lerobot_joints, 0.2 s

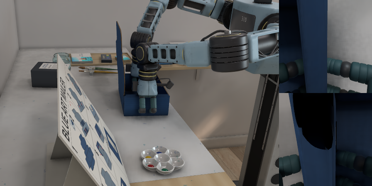R joints 107 17 -129 91 -75 64 155, 474 -101 -5, 1 -13 -99, 0 99 -13, 7, tips 19 -6 109, 19 18 107, -19 19 107, -19 -4 108. L joints 88 36 -103 97 -95 81 153, 471 148 3, 0 9 -100, -1 100 9, 5, tips 19 3 105, 19 -18 108, -19 -18 109, -19 3 105. Torso joints 638. Base. Camera 623 1107 486, -12 -92 -38, -99 11 5
{"right_j1.pos": 107.1, "right_j2.pos": 16.6, "right_j3.pos": -128.8, "right_j4.pos": 91.0, "right_j5.pos": -75.4, "right_j6.pos": 64.0, "right_j7.pos": 155.1, "right_grip.pos": 7, "right_thumb_x.pos": 18.6, "right_thumb_y.pos": -5.5, "right_thumb_z.pos": 108.8, "right_index_x.pos": 18.6, "right_index_y.pos": 18.0, "right_index_z.pos": 106.6, "right_middle_x.pos": -18.6, "right_middle_y.pos": 18.9, "right_middle_z.pos": 106.7, "right_ring_x.pos": -18.6, "right_ring_y.pos": -3.9, "right_ring_z.pos": 108.1, "left_j1.pos": 88.2, "left_j2.pos": 36.0, "left_j3.pos": -102.5, "left_j4.pos": 97.2, "left_j5.pos": -95.5, "left_j6.pos": 81.3, "left_j7.pos": 152.8, "left_grip.pos": 4, "left_thumb_x.pos": 18.8, "left_thumb_y.pos": 2.5, "left_thumb_z.pos": 105.0, "left_index_x.pos": 18.6, "left_index_y.pos": -18.2, "left_index_z.pos": 108.1, "left_middle_x.pos": -18.6, "left_middle_y.pos": -17.8, "left_middle_z.pos": 108.7, "left_ring_x.pos": -18.6, "left_ring_y.pos": 2.9, "left_ring_z.pos": 104.8, "t1.pos": 638.4, "forward.pos": 0.0, "left.pos": 0.0, "turn_left.pos": 0.0}

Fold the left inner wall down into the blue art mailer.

{"right_j1.pos": 105.6, "right_j2.pos": 14.6, "right_j3.pos": -129.8, "right_j4.pos": 89.2, "right_j5.pos": -75.8, "right_j6.pos": 64.4, "right_j7.pos": 155.6, "right_grip.pos": 6, "right_thumb_x.pos": 18.6, "right_thumb_y.pos": -5.4, "right_thumb_z.pos": 108.8, "right_index_x.pos": 18.6, "right_index_y.pos": 18.0, "right_index_z.pos": 107.7, "right_middle_x.pos": -18.6, "right_middle_y.pos": 18.6, "right_middle_z.pos": 107.6, "right_ring_x.pos": -18.6, "right_ring_y.pos": -2.9, "right_ring_z.pos": 107.6, "left_j1.pos": 88.0, "left_j2.pos": 32.4, "left_j3.pos": -104.6, "left_j4.pos": 94.8, "left_j5.pos": -97.2, "left_j6.pos": 83.9, "left_j7.pos": 154.0, "left_grip.pos": 5, "left_thumb_x.pos": 18.8, "left_thumb_y.pos": 3.6, "left_thumb_z.pos": 107.0, "left_index_x.pos": 18.6, "left_index_y.pos": -18.6, "left_index_z.pos": 107.5, "left_middle_x.pos": -18.6, "left_middle_y.pos": -19.3, "left_middle_z.pos": 108.1, "left_ring_x.pos": -18.6, "left_ring_y.pos": 5.0, "left_ring_z.pos": 107.8, "t1.pos": 636.8, "forward.pos": 0.0, "left.pos": 0.1, "turn_left.pos": 0.0}
